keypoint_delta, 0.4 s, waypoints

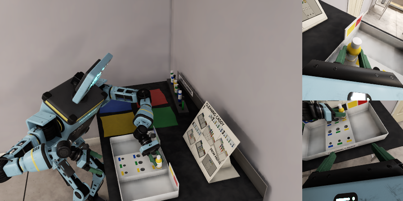R -291 1063 1085, 76 64 13, 17 0 -99, 110. L 22 1145 1179, 50 49 -71, -82 1 -57, 35. Base. Camera 1216, -1 53 85, 100 2 0

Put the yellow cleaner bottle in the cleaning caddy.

L500497500505500503495500497 B500500500
